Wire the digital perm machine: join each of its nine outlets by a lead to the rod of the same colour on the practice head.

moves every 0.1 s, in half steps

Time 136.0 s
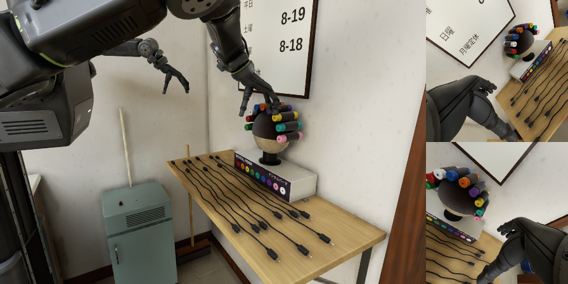C517 R532532420500600500596500527080t513490603i518589604m503590605r489590602l476588586e491469341 L460523508500600500404500473080t513510603i518411604m503411605r489410602l476412586e362477507

R497498496 L497498496
R497492496 L497492496
R499478497e501484503 L497478496e504484502
R499462497e501466503 L499462497e504466502
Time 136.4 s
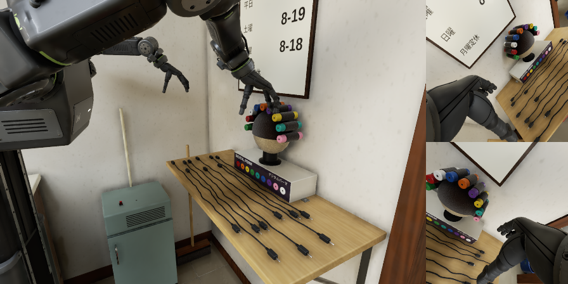C517 R532530420500600500596500527080t513490603i518589604m503590605r489590602l476588586e491468341 L460521508500600500404500473080t513510603i518411604m503411605r489410602l476412586e362477507

R499452497e501454503 L499450497e504454502
R497454496e501454503 L497452496e504454502
R497464496e501464503 L497464496e502464501
Re501480503
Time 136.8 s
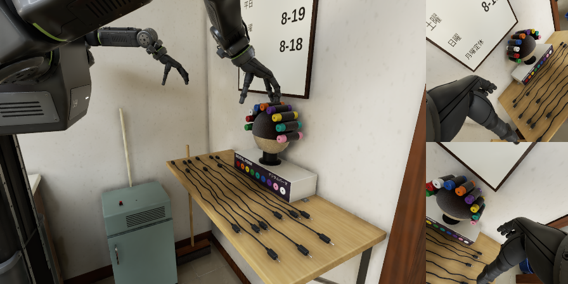C517 R532523419500600500596500527080t513490603i518589604m503590605r489590602l476588586e491460341 L460514508500600500404500473080t513510603i518411604m503411605r489410602l476412586e362468507

hold
hold
hold
hold
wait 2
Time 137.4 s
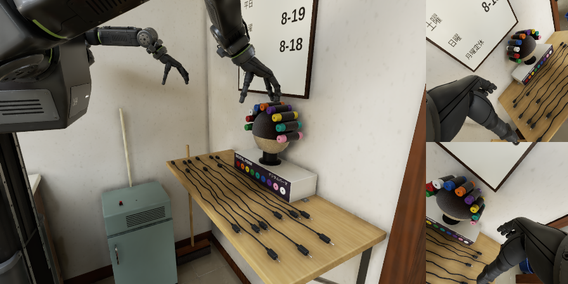C517 R532522419500600500596500527080t513490603i518589604m503590605r489590602l476588586e491459341 L460514508500600500404500473080t513510603i518411604m503411605r489410602l476412586e362467507

Ri499500500m500489500r500496501
Ri497500500m500467492r500476499l501487505
Ri496500500m501452473r501449481l504461502
Ri496500500m502460461r502450459l506447481
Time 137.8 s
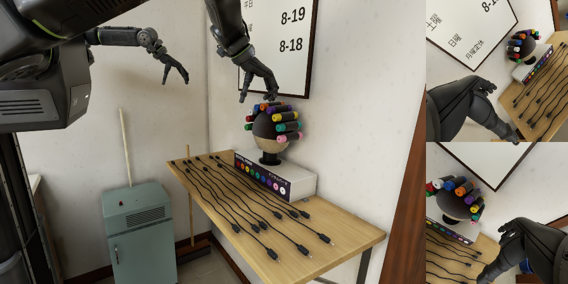C517 R532522420500600500596500527066t513490603i515589604m504548590r488551595l478562591e491459341 L460514508500600500404500473080t513510603i518411604m503411605r489410602l476412586e362467507

Rm502479466r503470456l505459462
Rm501494481l503483464
Rl501498481
Rr500500496
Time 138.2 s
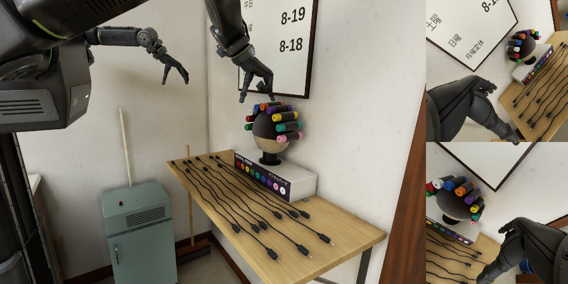C517 R532522419500600500596500527060t513489603i513588604m505536563r491534556l482532552e491459341 L460514508500600500404500473080t513510603i518411604m503411605r489410602l476412586e362467507

R496500498l501500498
R493504501500496500500r500500499
R484514507499492502500e508518502
R475526516500484504500l500500499e514532503
R463538525501476507500e519548503
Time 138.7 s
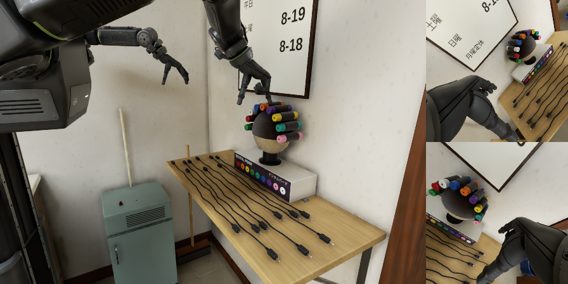C517 R530525421499600499595501531060t513489603i513588604m505536563r492534555l482533551e492462341 L460514508500600500404500473080t513510603i518411604m503411605r489410602l476412586e362467507

R452550533501466507500e521564503
R439558540502460508500e522578501
R428562545507454508500e522594501
R420562545510450508500e520610497
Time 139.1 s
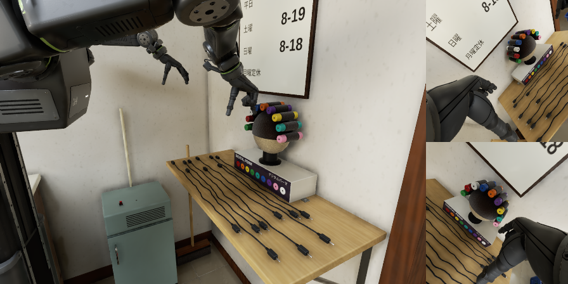C517 R520534428494600499585505552060t513489603i513588604m505536563r492534555l482532551e496474342 L460514508500600500404500473080t513510603i518411604m503411605r489410602l476412586e362467507

R416558545515448506500e515624494
R418552542519448503500e505638487
R423544535525450500500e494648483
R433536527528454495500e480652478
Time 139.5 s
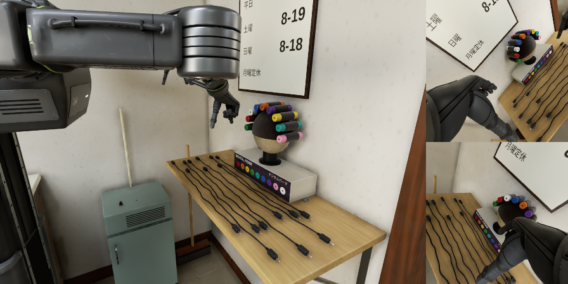C517 R506544437491599507564501577060t513489603i513588604m505536563r492534555l482532551e498497340 L460514508500600500404500473080t513510603i518411604m503411605r489410602l476412586e362467507

R448530515531462490500e465656472
R465526501532470483500e448658467
R485526482531480481500e431656460
R505530462528490474500e414648453
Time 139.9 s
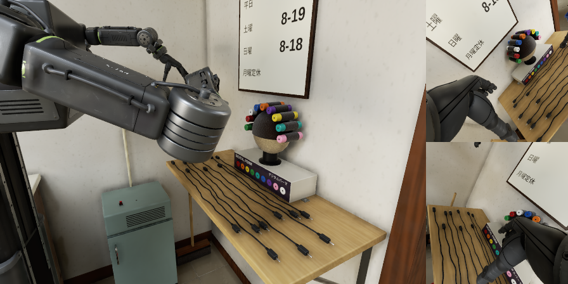C517 R499549439496597523546481587060t513489603i513588604m505536563r492534555l482532551e490524334 L460514508500600500404500473080t513510603i518411604m503411605r489410602l476412586e362467507

R522538439521500470500e399638447
R535546416512508466500e385624444
R543556393502516462500e375608441
R544566371493520462500e367590438
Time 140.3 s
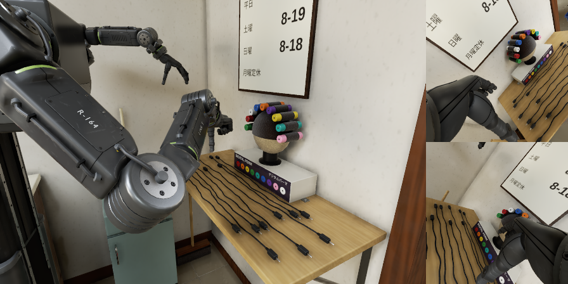C517 R505556427515593532543464583060t513489603i513588604m505536563r492534555l482532551e471547324 L460514508500600500404500473080t513510603i518411604m503411605r489410602l476412586e363467507

R540574353482524463500e363574438
R534576338472526464500e363554438
R523576330462526465500e367538443
R511570326456524469500e373522444
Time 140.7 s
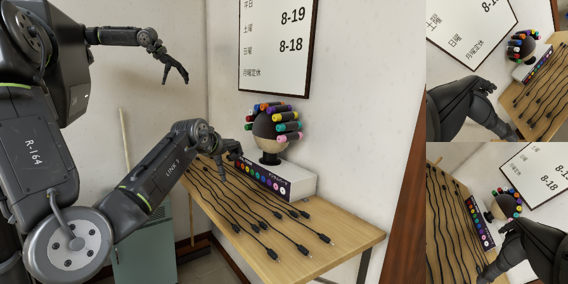C517 R512569399539591516547466581060t513489603i513588604m505536563r492534555l482532551e447558312 L460514508500600500404500473080t513510603i518411604m503411605r489410602l476412586e363467507

R501562327451520473500e382510449
R493550334451516477500e393500455
R485540348452514480500e404494459
R483530365454512484500e418488466
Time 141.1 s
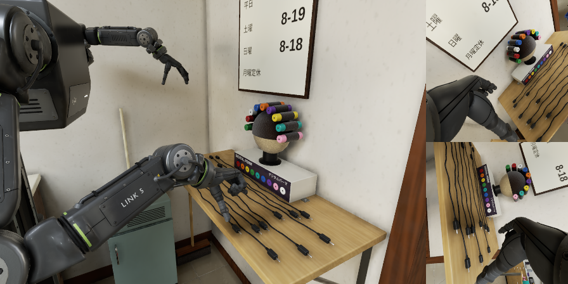C517 R512579369552584486551482584060t513489603i513588604m505536563r492534555l482532551e427558303 L460514508500600500404500473080t513510603i518411604m503411605r489410602l476412586e363467507

R483522386459508487500e433486472
R484514409466506491500e447486480 L498498499
R485508432473504494500e462490486
R489502458483504498500e477494492
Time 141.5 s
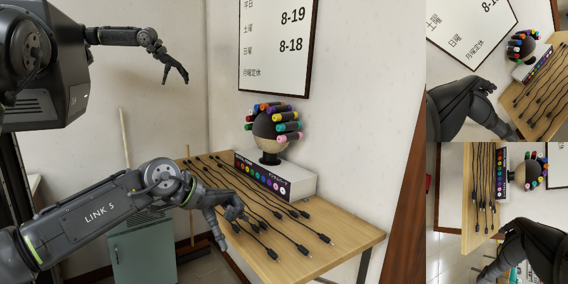C517 R510582351557575466554497584060t513489603i513588604m505536563r492534555l482532551e417555298 L460514508500600500404500473080t513510603i518411604m503411605r489410602l476412586e363467507

R494502478e488498498
R498500492
R499500497498500499500
hold
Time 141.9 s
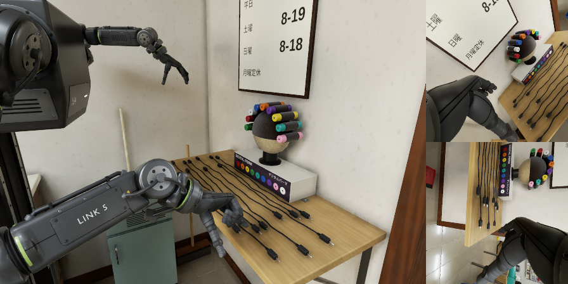C517 R509582348557573463555500584060t513489603i513588604m505536563r492534555l482532551e415555298 L460514508500600500404500473080t513510603i518411604m503411605r489410602l476412586e363467507

hold
hold
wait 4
R497498496 B502501503
B512503512
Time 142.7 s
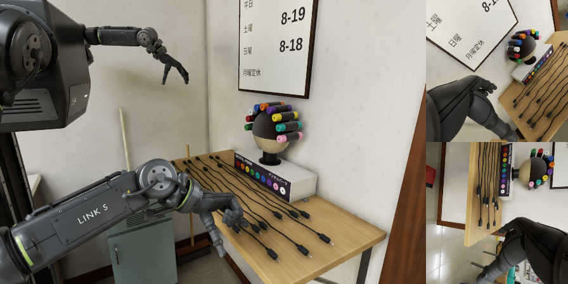C517 R509582348557573463554500584060t513489603i513588604m505536563r492534555l482532551e416555298 L460514508500600500404500473080t513510603i518411604m503411605r489410602l476412586e363467507

B526508527
B538512540
B544514546
B543514545
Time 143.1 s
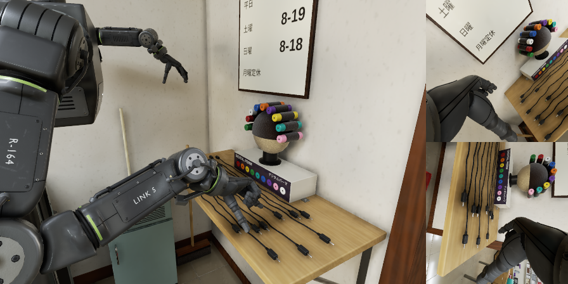C517 R525582369561573469545500589060t513489603i513588604m505536563r492534555l482532551e437555309 L459513523500600500407500463080t513510603i518411604m503411605r489410602l476412586e363468513

B537512539
R491496496 B524508526
B512503513
R484498469504500498500
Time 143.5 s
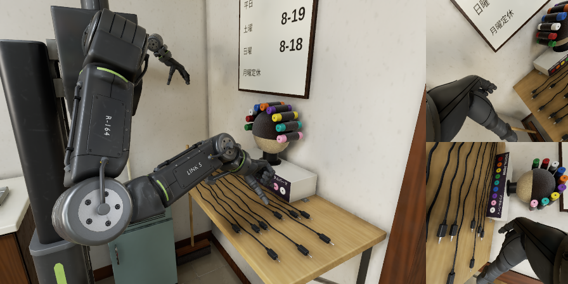C517 R537581392563573473538502593060t513489603i513588604m505536563r492534555l482532551e450553318 L459516541499600498411498455080t513510603i518411604m503411605r489410602l476412586e360465514

hold
R496506471
hold
hold
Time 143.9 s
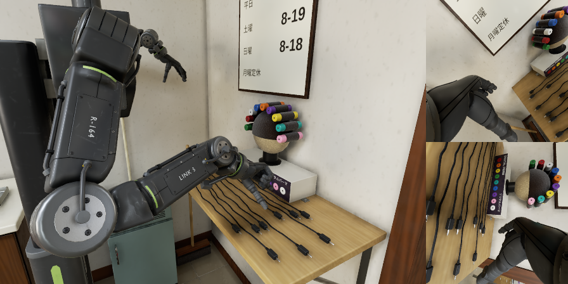C517 R535581385563573475538499593060t513489603i513588604m505536563r492534555l482532551e449552315 L456512533500600501410500455080t513510603i518411604m503411605r489410602l476412586e359464513

hold
hold
hold
hold
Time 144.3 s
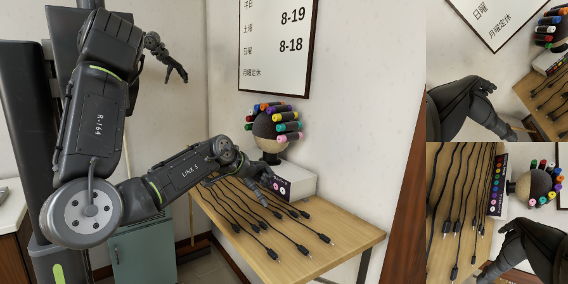C517 R535581388563573474538500593060t513489603i513588604m505536563r492534555l482532551e450552316 L457514536500600499411499455080t513510603i518411604m503411605r489410602l476412586e359464513

hold
L499498494
R498500499500500500500 L497504497 E497501
E482505
